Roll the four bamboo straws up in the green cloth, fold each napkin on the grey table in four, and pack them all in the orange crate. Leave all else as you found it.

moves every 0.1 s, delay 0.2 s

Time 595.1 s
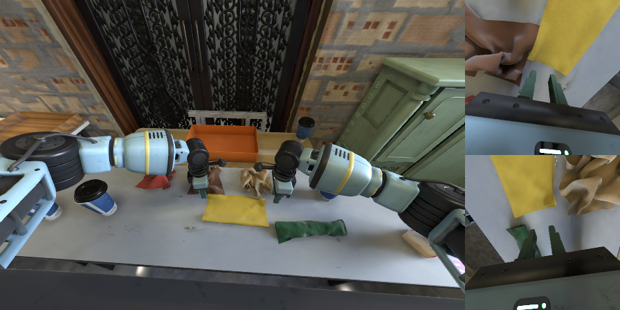C546 R542639323499600493509507599026e604577282 L472642333500600493518493402026e410559301 E503545

R512496494 L501503497500482500500e500499500
R512496494501500500500 L502503497500483501500
R513496494 L502503497501483501500
R513497493501500500500 L501504496501483501500
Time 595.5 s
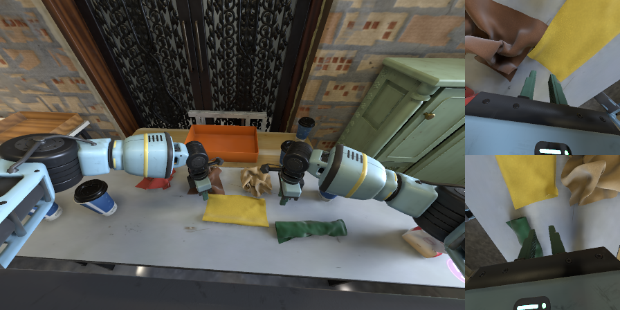C546 R548637321500600494509506599026e609576279 L473643332502600494543494410026e409560301 E503545

R512496494 L501503497501483500506
R512496494 L501503497501483500500
R512496494501500500500 L501504497501483501500
R513496494 L501504497500483501500
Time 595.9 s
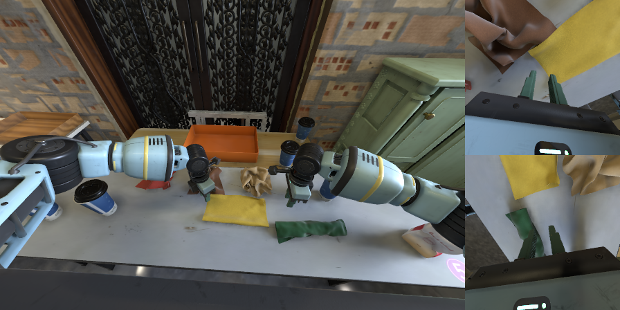C546 R552636318500600496509504600026e615575275 L474644331502600496562496422026e409561301 E503545

R513496494501500500500 L502503496500483500500e500500501
R512496494 L501503496501483500500
R512496494501500500500 L501503497501483501500
R512495494 L501503497501483501500
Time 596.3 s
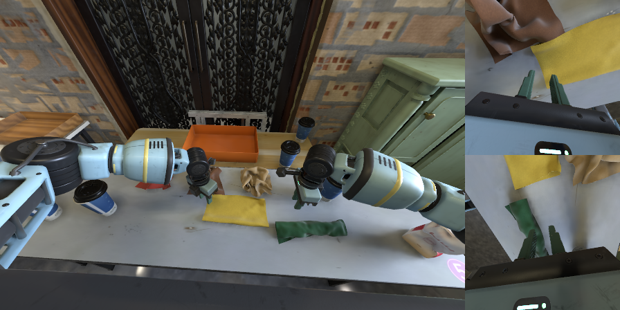C546 R558633315499600497509503600026e620573271 L474646329502600497582497443032e408562300 E503545

R512496493501500499500 L501504496501483501500
R513496493 L501504497501483501500
R513496494501500500500 L501503498501483500500
R512497494 L501503497500483500500e501501500
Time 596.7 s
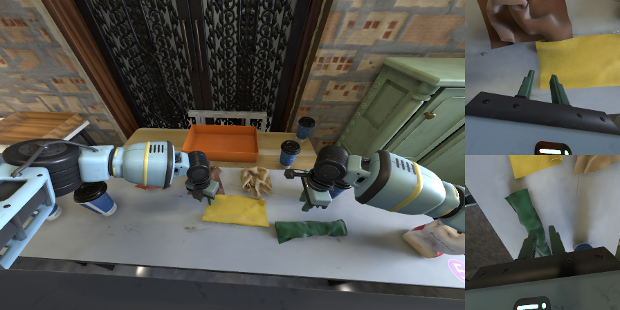C546 R564631312500600499509501600026e624571266 L474647327501600499594499467032e408563300 E503545

R512497494 L501503497500484501500
R507498496 L501502498501490501500
hold
R500500500
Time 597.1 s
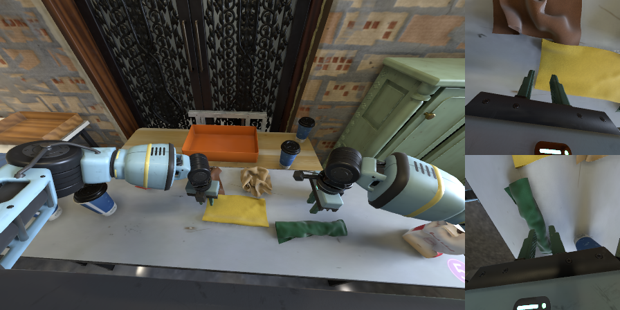C546 R569630310500600500509500600026e629569262 L475648326500600500600500490032e409564300 E503545

hold
L500502500
L503514502
L505526503
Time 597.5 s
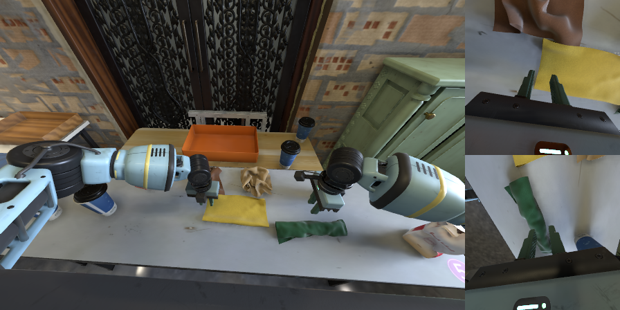C546 R569630310500600500509500600026e629569261 L475649326500600501600500491032e409564300 E503545

L503523502
L501514501
R500499500501500500500 L500509501
L500508500
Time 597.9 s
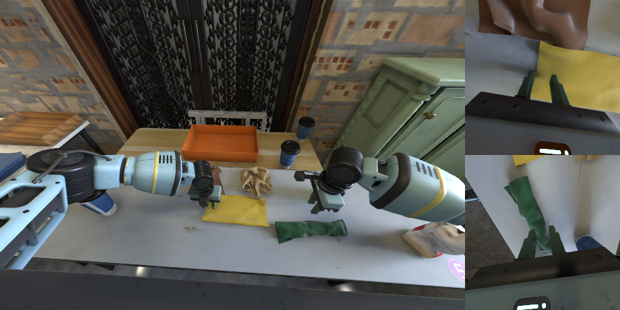C546 R569630310500600500509500600026e629569261 L476657327500600500600500491032e412569300 E503545

L500504500
R500501500
hold
hold
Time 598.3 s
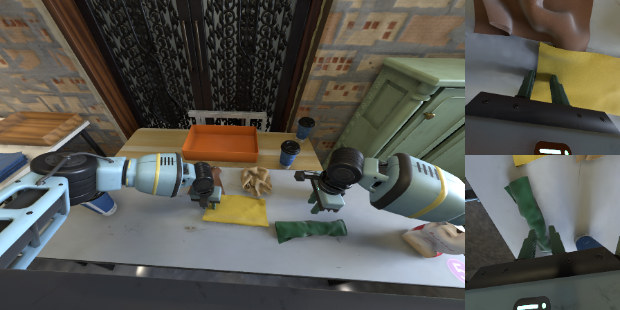C546 R569630310500600500509500600026e629569261 L476659328500600501600500491031e412570300 E503545

hold
L501504500500500500496
L502504500499500500491
L502504499
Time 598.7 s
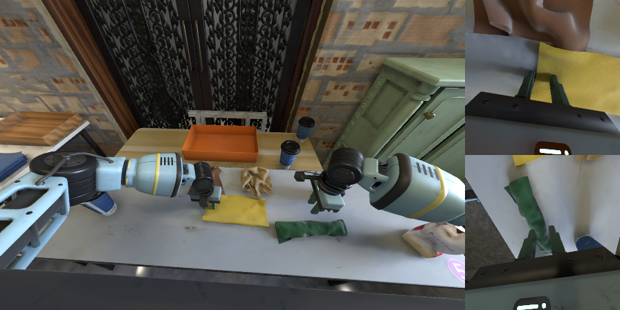C546 R569630310500600500509500600026e629569261 L476659327501600501600499491031e412570300 E503545

L501504499500500501494
L502504499
L502504499500500501496
L502504499
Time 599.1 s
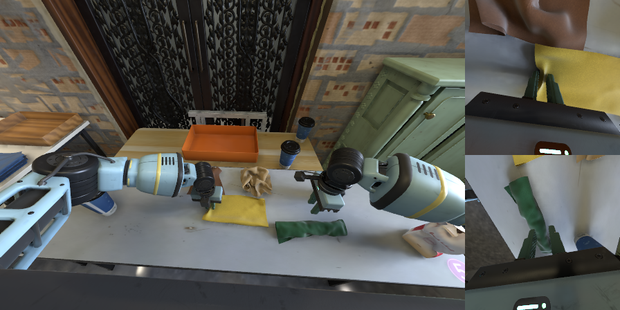C546 R569630310500600500509500600026e629569261 L477659327501600500600499491017e413571300 E503545

L502504499500500500496
L502504499
L502504499500500501497
L503504499
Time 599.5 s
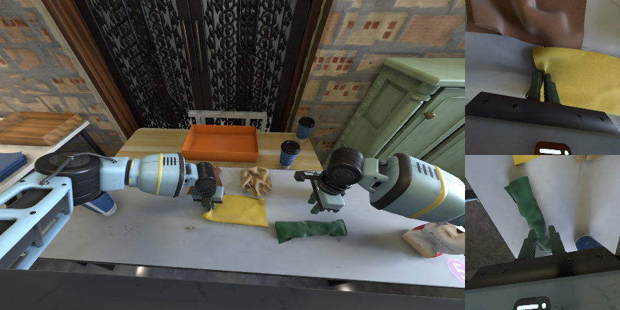C546 R569630310500600500509500600026e629569261 L479659327501600500600499491008e414571300 E503545

Le505499501
L502504499
L503504499
hold
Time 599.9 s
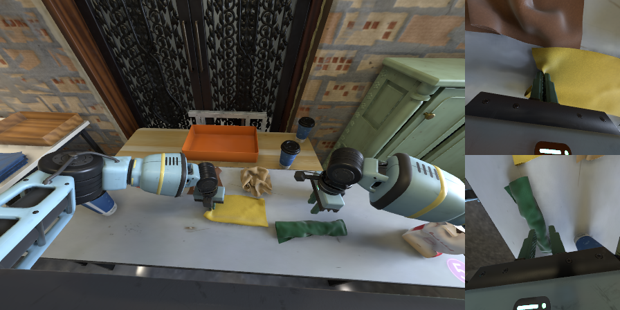C546 R569630310500600500509500600026e629569261 L479659327500600501600500491003e415571301 E503545

hold
hold
hold
hold
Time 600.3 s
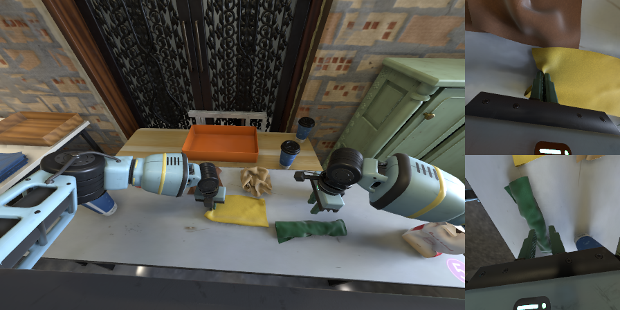C546 R569630310500600500509500600026e629569261 L480659327500600501600500491003e416571301 E503545

hold
hold
hold
hold
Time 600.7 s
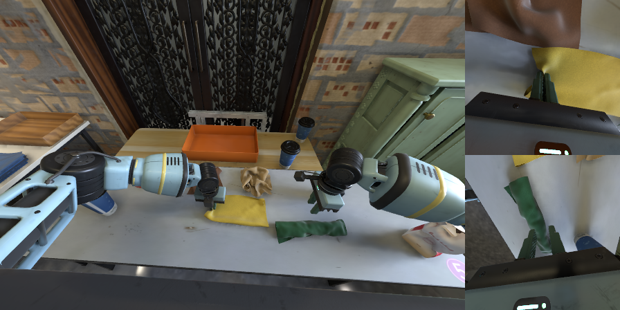C546 R569630310500600500509500600026e629569261 L480659327500600501600500491003e416571301 E503545

R502499498 L502491499
R503498495 L504478499
R503497493 L508471500
R503498492 L510474499
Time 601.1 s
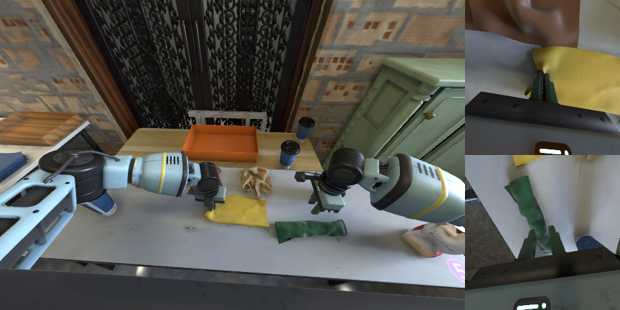C546 R570630309500600500509500600026e629569261 L481656327500600500600500491003e416570301 E503545

R504499493 L513476499e507486505
R504498493 L516478498e510487506
R504498493 L518480498500500501500
R503498493e504495496 L520483498500500502500
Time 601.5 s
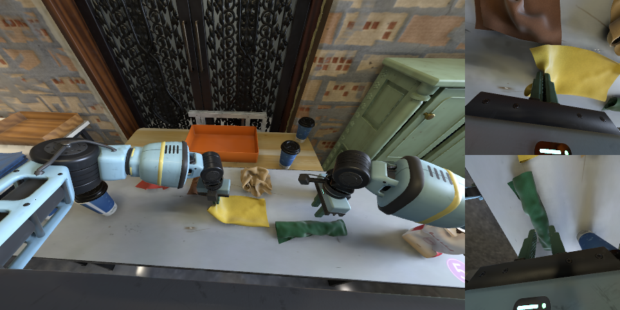C546 R571629306500600501509499600026e631568258 L485646326500600501600500491003e417564303 E503545

R503498493 L522485498500499502500
R503498493 L523488498500500502500
R503498493 L525491498500500503500
R504498493 L525493498500500503500
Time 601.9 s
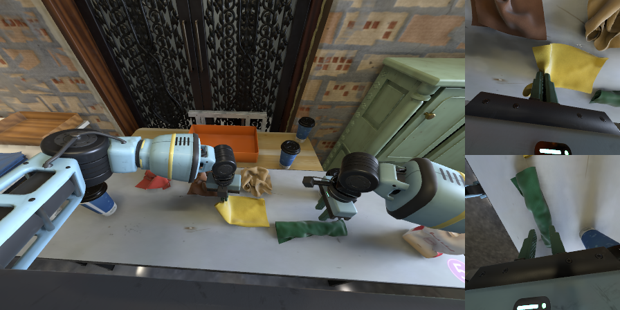C546 R572628303500600501509499600026e633566256 L493638325498600501600502491003e424560305 E503545

R504498493 L526497497500500502500
R503498493 L526500497501500502500e529499501
R503498494 L526504497501500502500e531501499
R504498494 L526506498500500502500e530504497
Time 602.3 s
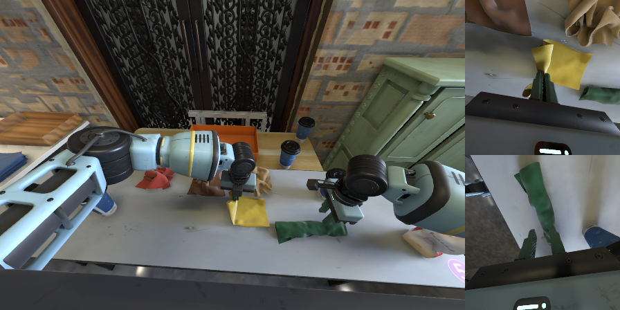C546 R574626300500600500509500600026e635565253 L506635324494600501599506491003e435560306 E503545

R504498493 L525510497500500502500
R503499492 L523513497501500502500
R503498493 L522514498501500502500
R503498493 L520517498500500502500
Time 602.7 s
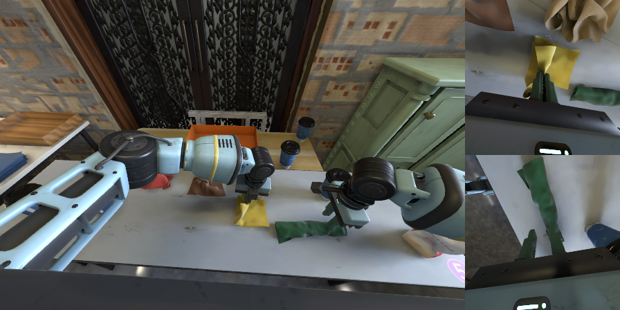C546 R575626297500600500509500600026e637564250 L517638323490600501599510491003e448562305 E503545

R504498494 L518518498500500502500
R504498494 L515519499501500502500
R503497493 L512518499501500502500
R503498493 L509516499
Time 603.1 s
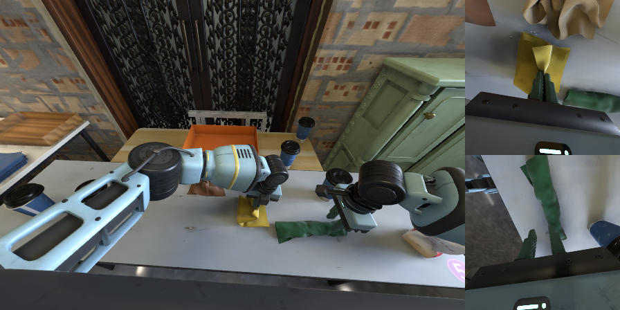C546 R577625294500600500509500600026e638563248 L525646322487599501599513492003e460567301 E503545

R502499496 L505510499
hold
hold
R500500500
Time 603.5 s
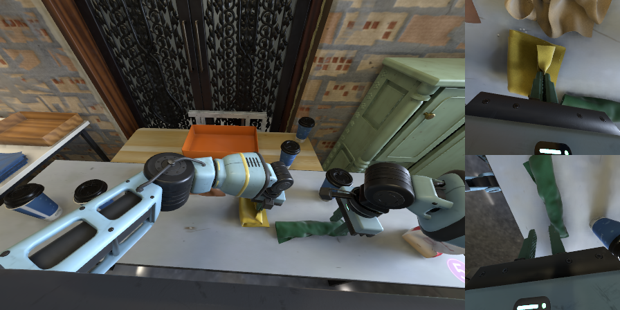C546 R578624292500600500509500600026e639562245 L528651321486599502599515492003e467571298 E503545

hold
L502503500500500501500
L503506500
L504508499500501501500
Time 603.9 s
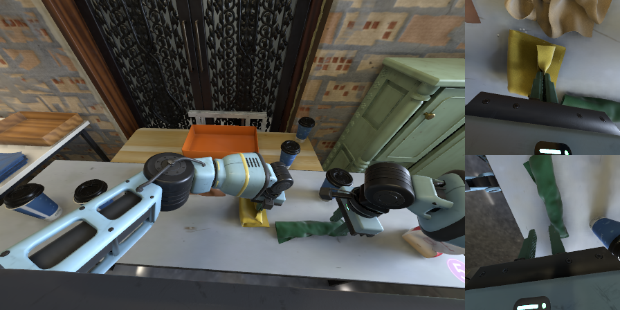C546 R578624292500600500509500600026e639562245 L528651322486599502599514492003e467571297 E503545

L504508499501501501500
L504508499501500501500
L504507499500499501507
L503504499
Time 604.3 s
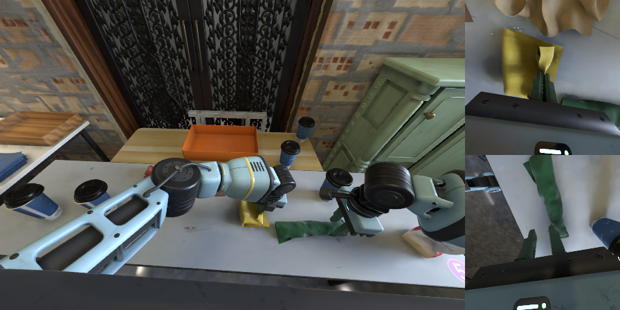C546 R578624292500600500509500600026e639562245 L530655321484599502598516491003e470573295 E503545

L502501500500500499514
L501500501500501498500
L502500500500500497500
L505499499499500496500
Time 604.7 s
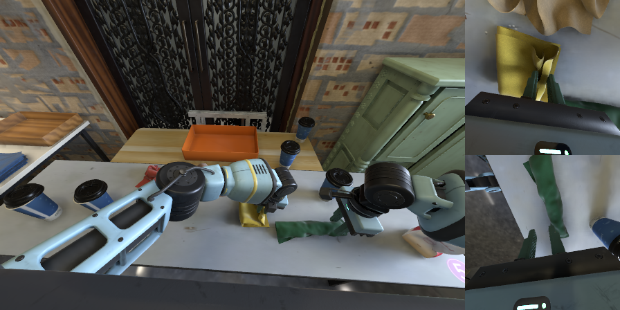C546 R578624292500600500509500600026e639562245 L531656321484599502598516492019e472575294 E503545

L508498499499500495500e498496503
L510498499499500494500
L510498499500500494500
L509498498500500495500
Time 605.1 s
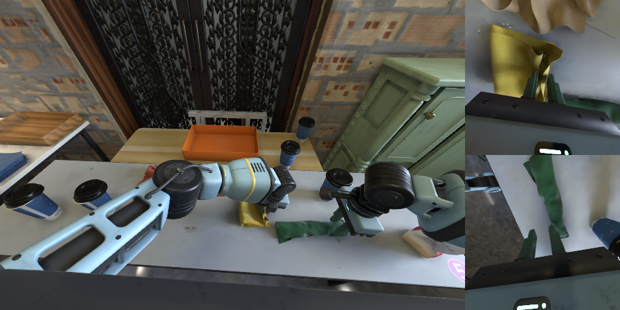C546 R578624292500600500509500600026e639562245 L533656321489599501599511491019e471574295 E503545

L508496499499500495500
L505484500499500496500
L499472501500500497500
L485469501
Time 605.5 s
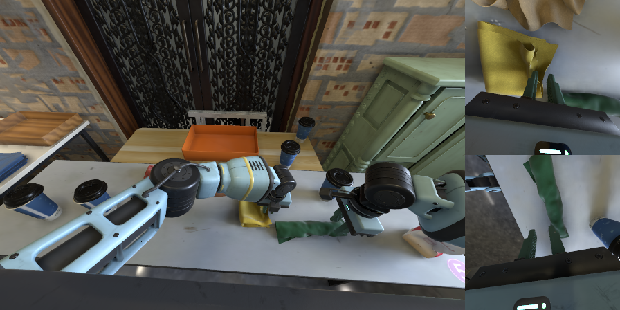C546 R578624292500600500509500600026e639562245 L537654320498600500600502491019e470574295 E503545

L471471500
L464472500e459479516
L466473500499500500500e462479512
L478483500
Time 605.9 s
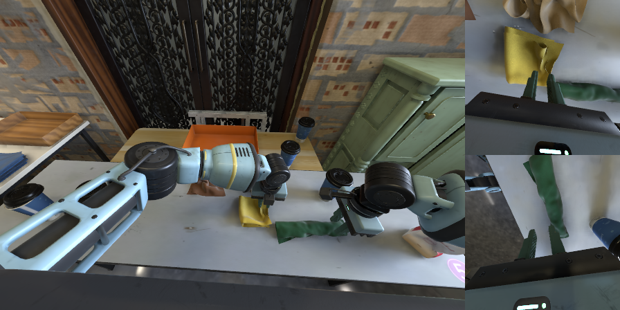C546 R578624292500600500509500600026e639562245 L529640320500600501600500491019e459567301 E503545

hold
hold
hold
hold
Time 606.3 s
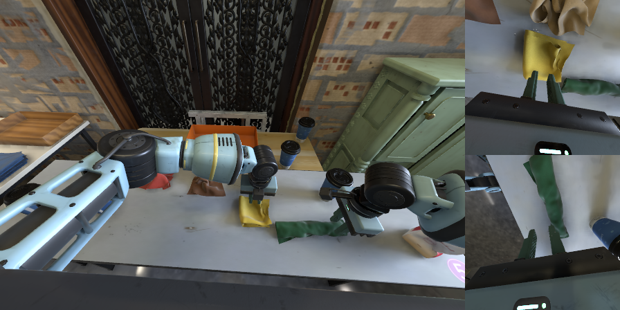C546 R578624292500600500509500600026e639562245 L522635320501600500600500491019e448561305 E503545

hold
L503515509500500500490
L506529518500500500480
L507536522
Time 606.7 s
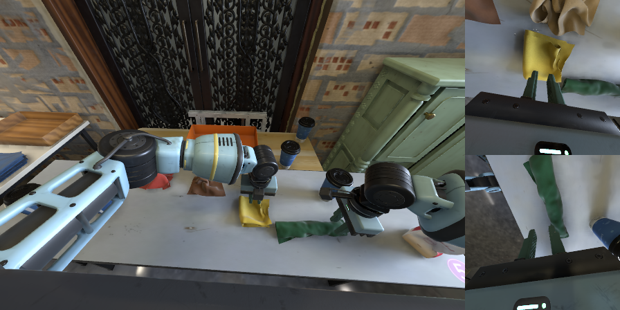C546 R578624292500600500509500600026e640562245 L522635320500600500600500491019e448561305 E503545

L507533521
L506526513
L504518504
L504514501
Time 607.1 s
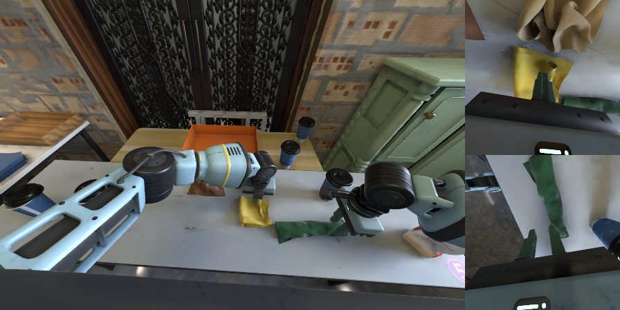C546 R578624292500600500509500600026e639562245 L525650329500600499600500491000e456570301 E503545

L504514500
L507509500
L510504499
L512501499
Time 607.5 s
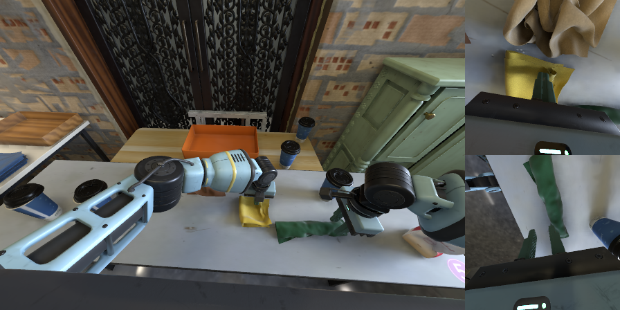C546 R578624292500600500509500600026e639562245 L527656330500600500600500491000e461575299 E503545

L512502499
L512502499
L511502499
L509502500
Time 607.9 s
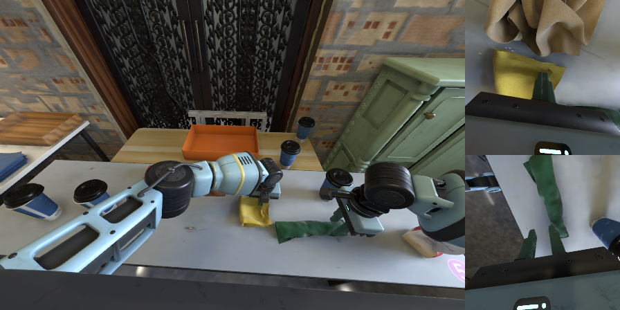C546 R578624292500600500509500600026e639562245 L532657329500600500600500491000e466576296 E503545

L508502500
L507501500
L507500499
L504493500
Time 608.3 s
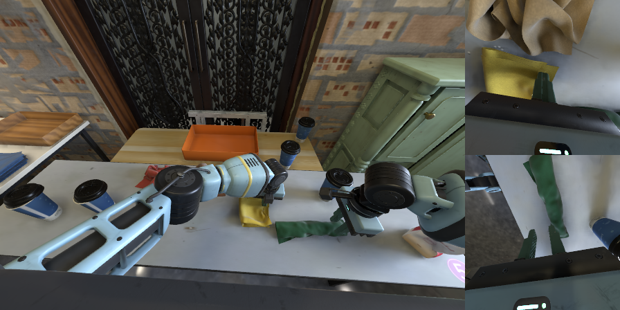C546 R578624292500600500509500600026e639562245 L536658329500600500600500491000e472577293 E503545

L502485500
L500481501
L496481500500500500514
L481480499500500500509
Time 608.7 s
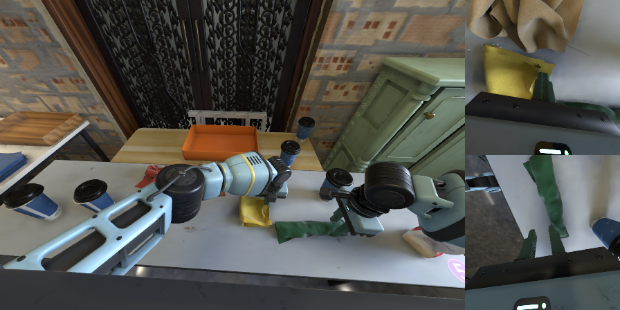C546 R578624292500600500509500600026e639562245 L537653329500600500600500491000e473576293 E503545

L465478499500500500515
L456478499
L455477498499500500512
L456477498
